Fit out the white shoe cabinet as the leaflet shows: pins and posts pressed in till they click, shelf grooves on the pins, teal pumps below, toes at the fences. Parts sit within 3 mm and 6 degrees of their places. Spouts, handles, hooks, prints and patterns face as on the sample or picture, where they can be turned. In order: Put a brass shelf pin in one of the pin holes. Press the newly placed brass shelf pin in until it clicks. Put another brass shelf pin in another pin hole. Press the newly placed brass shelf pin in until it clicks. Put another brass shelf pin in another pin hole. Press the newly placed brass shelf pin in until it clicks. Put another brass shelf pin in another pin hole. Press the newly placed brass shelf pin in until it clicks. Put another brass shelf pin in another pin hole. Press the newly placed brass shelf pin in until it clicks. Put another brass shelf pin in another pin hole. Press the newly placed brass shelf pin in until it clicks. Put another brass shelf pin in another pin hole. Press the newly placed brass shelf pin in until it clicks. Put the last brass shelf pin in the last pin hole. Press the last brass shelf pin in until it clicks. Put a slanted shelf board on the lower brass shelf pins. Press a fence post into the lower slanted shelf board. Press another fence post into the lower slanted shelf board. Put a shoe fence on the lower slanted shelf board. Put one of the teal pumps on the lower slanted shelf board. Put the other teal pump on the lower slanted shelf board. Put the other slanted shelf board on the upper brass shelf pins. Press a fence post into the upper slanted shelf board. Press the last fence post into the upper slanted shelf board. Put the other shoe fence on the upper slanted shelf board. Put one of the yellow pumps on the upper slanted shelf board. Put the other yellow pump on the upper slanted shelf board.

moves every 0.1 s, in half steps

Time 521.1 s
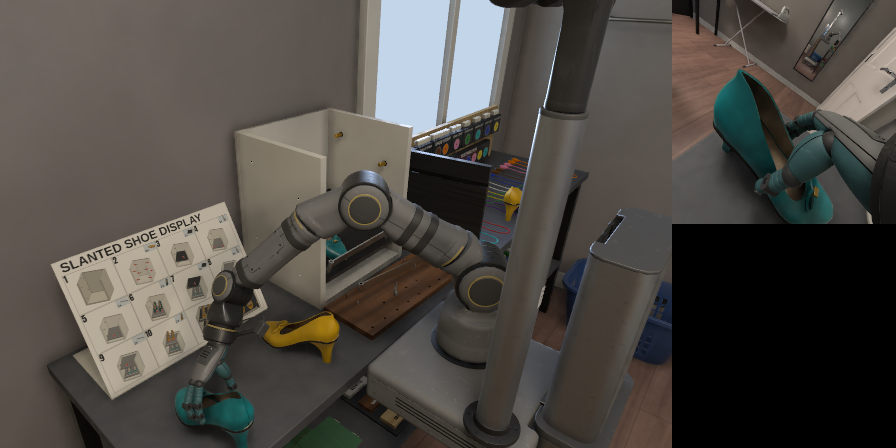C527 R448678410520597483436500423065t513500605i520577606m506578606e515585439

Rt500503500i500496500m500495500
R502502501t500503500i500496500m500495500
Ri500496500m500495500
Rt500503500i500496500m500501500
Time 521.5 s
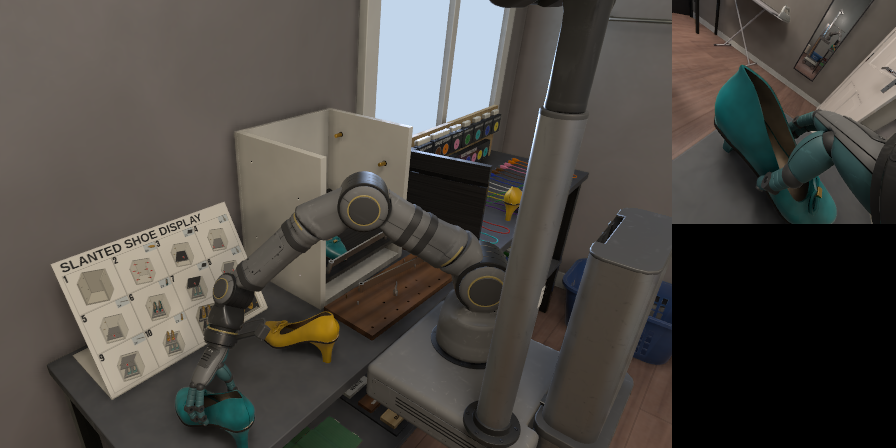C527 R448679410520597483436500423058t513503605i520572605m506574606e515585439

Rt500498500i500501500m500500499
Rt500509500i500496500m500495499
Rt501520499i499491499m500489498
Rt501528497i499486499m499486498
hold
Rt501528495i499485498m499485497
hold
Rm500486497
hold
R500496502
